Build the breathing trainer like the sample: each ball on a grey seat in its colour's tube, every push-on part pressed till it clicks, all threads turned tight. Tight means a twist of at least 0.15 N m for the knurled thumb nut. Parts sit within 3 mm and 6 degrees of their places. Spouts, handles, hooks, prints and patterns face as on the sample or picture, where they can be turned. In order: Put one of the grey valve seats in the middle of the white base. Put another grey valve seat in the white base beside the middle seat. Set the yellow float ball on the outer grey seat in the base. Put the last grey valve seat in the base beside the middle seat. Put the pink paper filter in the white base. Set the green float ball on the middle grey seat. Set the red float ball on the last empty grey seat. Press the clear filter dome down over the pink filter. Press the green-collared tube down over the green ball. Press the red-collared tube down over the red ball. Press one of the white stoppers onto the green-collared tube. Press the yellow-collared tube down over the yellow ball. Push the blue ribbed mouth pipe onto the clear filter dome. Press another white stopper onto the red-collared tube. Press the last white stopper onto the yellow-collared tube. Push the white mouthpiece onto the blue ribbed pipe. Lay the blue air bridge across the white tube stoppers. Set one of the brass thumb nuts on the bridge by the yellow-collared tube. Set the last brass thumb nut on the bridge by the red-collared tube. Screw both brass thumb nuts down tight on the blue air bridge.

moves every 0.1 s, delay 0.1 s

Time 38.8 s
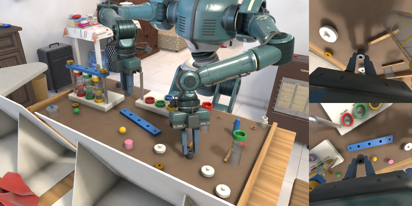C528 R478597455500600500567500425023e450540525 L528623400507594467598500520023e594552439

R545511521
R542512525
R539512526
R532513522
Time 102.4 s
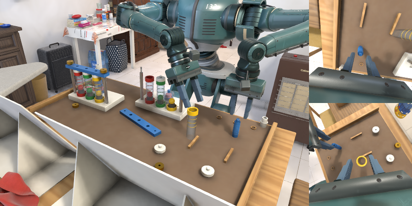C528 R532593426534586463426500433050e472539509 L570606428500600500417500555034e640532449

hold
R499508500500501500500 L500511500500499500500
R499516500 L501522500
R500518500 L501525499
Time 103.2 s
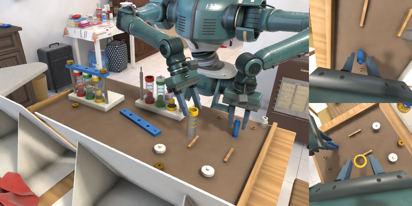C528 R532601426534586463425500433050e472543509 L570617429500600500416500555034e638536447

L500501500500500500500
R500500500500500500460 L500500500500500500466
R500500500500500500460 L500500500
R500500500500500500460
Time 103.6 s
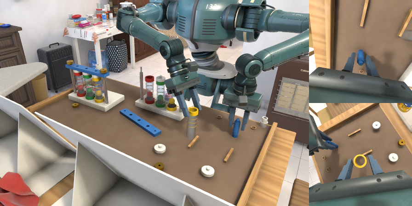C528 R532602426534586463425500433047e472544508 L570618428500600500416500555030e638537447

R500500500500500500462
hold
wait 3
R496488501500499500500
R490477503500498500500
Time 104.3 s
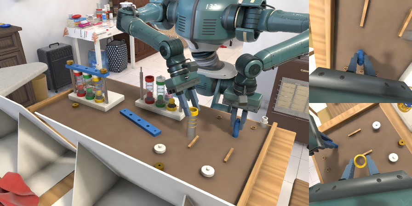C528 R532602426534586463425500433034e472544508 L570618429500600500416500555018e638537447

R476474507500497500500
R464477511500495500500
R456481514500494500500
R456483517501494500500
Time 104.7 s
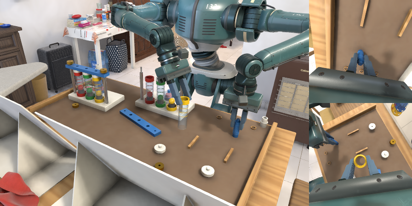C528 R522592429535586464429500430034e465539513 L570618428500600500416500555018e638537447

R463483524501494500500
R474482531500494500500
R493482538500494500500
R511483542501494500500
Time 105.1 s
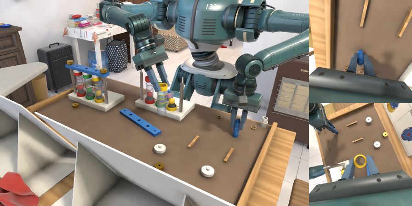C528 R506584439538586467435500424034e451537524 L570618428500600500416500555018e638537447

R521485542501494500500e487486519
R524488539500494500500
R522494533500495500500
R518498525501496500500
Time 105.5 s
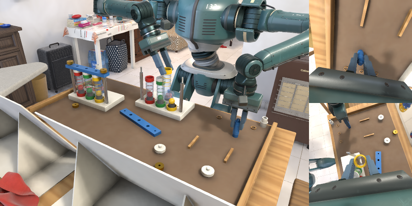C528 R513577457541586471442499418034e445532533 L570618429500600500416500555018e638537447

R510500514
hold
hold
hold
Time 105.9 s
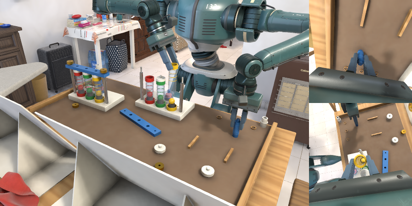C528 R518577464542587473445500416034e444531534 L570618429500600500416500555018e638537447

R501507499
R501514499499500499500
R501514500
R500513500
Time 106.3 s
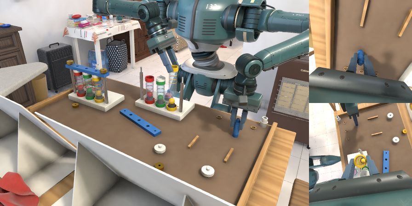C528 R518580464542586472445500416034e444533534 L570618428500600500416500555018e638537447

R500520500
R500527500
R500526500
R500521500
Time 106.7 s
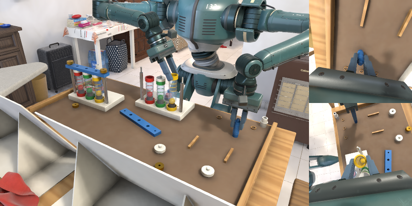C528 R518588464543586472445500416034e443537534 L570618428500600500416500555018e638537447

R501518499
R501516499e502504497
R501513499
R502517499
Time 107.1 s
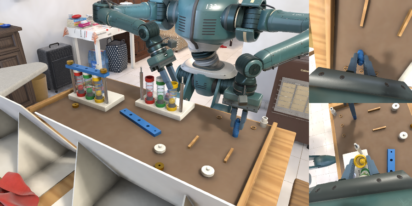C528 R518595463543586472445500416034e443540533 L570618429500600500416500555018e638537447

R502518498
R503516498
R502511499
R501505500
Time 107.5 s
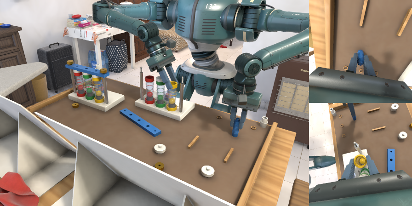C528 R518595464544585471445500417034e443540534 L570618429500600500416500555018e638537447

R501502500
R500499500
hold
hold
R501499500501500501510
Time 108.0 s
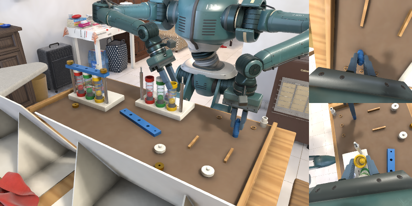C528 R518595464543585471445500416034e443540534 L570618428500600500416500555018e638537447

R500499500501500501509
R500499500
hold
R500492500501500501500 L498494503
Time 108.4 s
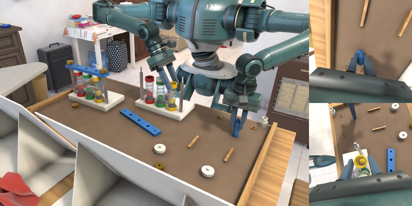C528 R518595464543586472445500416043e443540533 L570618428500600500416500555018e638537447

R499479500502501502500 L494482506
R493466503503502503500 L486475514
R483460507504503505500 L475477526
R470464512504504507500 L467481535
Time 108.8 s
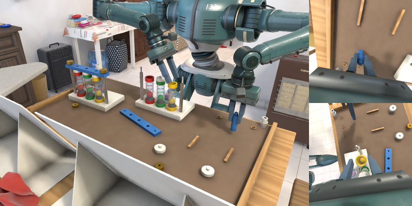C528 R517587464540588473444500417043e444535534 L567611432500600500416500555018e638535447

R458476517505505507500 L463485538e467485489
R451487520506505507500 L462487538e462484490
R448494521506504507500 L462488538
R448498521506504507500e488496529 L463488539
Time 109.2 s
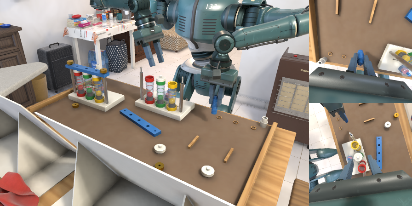C528 R500575471529593477438500421043e439527543 L551604447500600500416500555018e624529443

R448498521506504507500e489495530 L463488539
R448498521506504507500e491497527 L462488539
R448497521506505506500e493499525 L462488538
R448497521506505506500e494499524 L463488538
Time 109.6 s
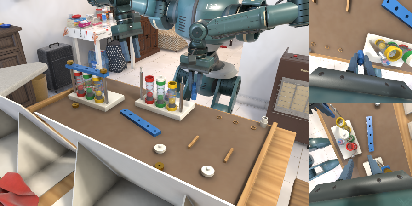C528 R477574480518597484434500425043e434526556 L535599464500600500416500555018e604524441

R448497520506504507500 L463488537
R448498520507504507500 L467491533
R449499520507504506500 L473497527
R455500518506504506500 L482500518
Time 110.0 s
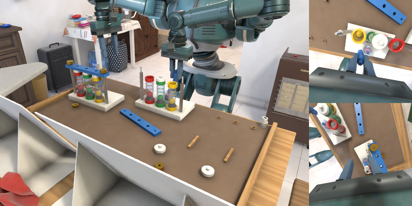C528 R454573489508599492429500430043e432526565 L519594480501600500416500555018e583520445

R464503515505504505500 L492501508
R477504509503502503500
R490503504 L501500499
R498501501500500501500
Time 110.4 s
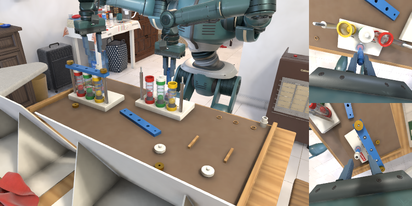C528 R438574495502600499425500433043e431527570 L514594485500600500416500554018e577520447

hold
hold
L500507500
L500514501
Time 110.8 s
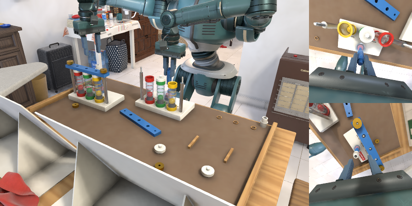C528 R437574495501600499425500433043e431527570 L514594485500600500416500555018e577520447

L501515501
L500512500
L500512500
L500513500
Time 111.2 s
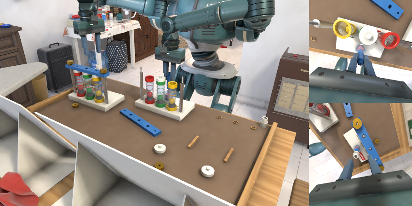C528 R438574495501600499425500433043e431527570 L515600485500600500416500555018e576522446

L500512500
L500512500
L500513500
L500516500
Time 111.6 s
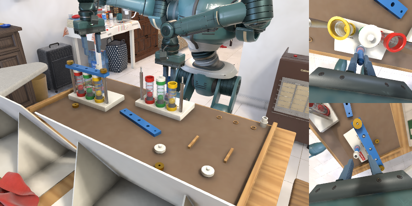C528 R438574495501600499425500433043e431527570 L515603485500600500416500555018e575525446

hold
hold
L500510500
L501505500
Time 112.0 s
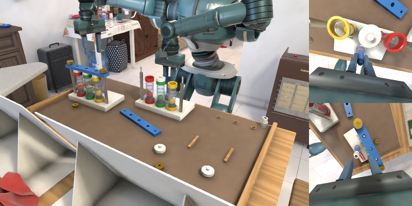C528 R438574495500600499425500433043e431527570 L515604485500600500416500554018e574525446

L500501500
L500499500
L500498500
hold
hold
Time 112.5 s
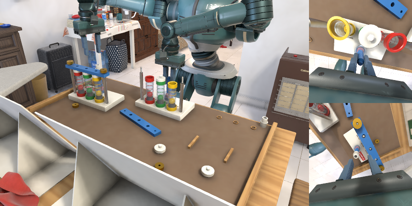C528 R438574495501600499425500433043e431527570 L515604485500600500416500555018e575525446

L500498500500500499510
R500500500 L500498500500500499509
hold
hold
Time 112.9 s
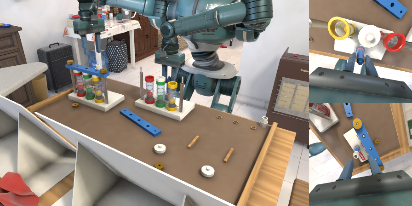C528 R438574495501600499425500433043e431527570 L514603485500600500416500555027e575524446

L501494500500501500500
L501481500500503500500
L500468498500506500500e508483503
L499459494500510500500e511480503
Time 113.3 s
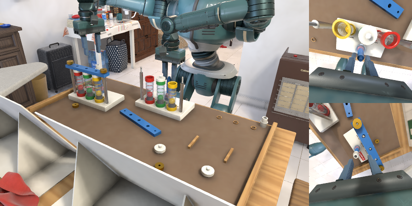C528 R438574495501600499425500433043e431527570 L515599485500600500417500556027e576523446

L498460485501512500500
L497468471501513500500
L495483459500514500523
L494497453500514500500
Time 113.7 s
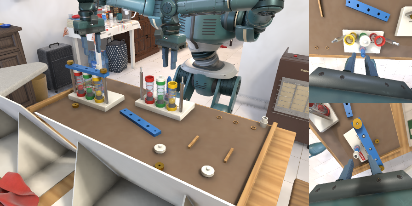C528 R438574495501600499425500433043e431527570 L514583478500600501428500569027e582517446

L493506450500514500500
L493509449499514500500
L493511449499515500500
L494511449500515500500
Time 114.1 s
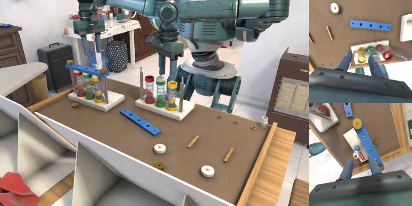C528 R438574495501600499425500433043e431527570 L511585453500600501447500585050e585522443

L494511449500514500500
L493510450499514500500
L492511450499514500500
L492512450499515501500
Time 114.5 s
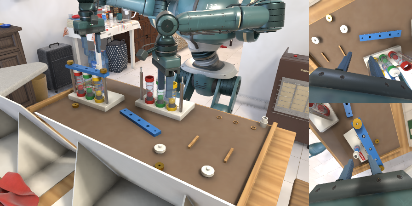C528 R438574495501600499425500433043e431527570 L508589431501600501466499594050e583529442

L493517453499515501500
L494526458499514500500
L494535467499514500500
L495542478499514501500
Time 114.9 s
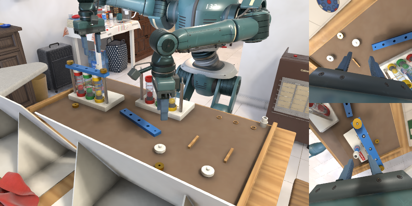C528 R438574495501600499425500433043e431527570 L506599412501600501486499599050e574537444

L497542488499513501500
L498537496499510500500
L498525499499507500500
L499511500
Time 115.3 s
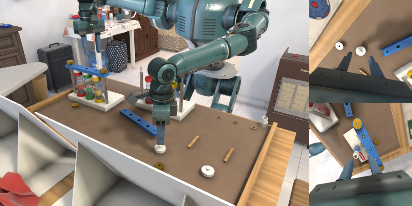C528 R438574495501600499425500433043e431527570 L505616407501600500504500600050e568547446

L500502500
hold
hold
L499508500
L499515500
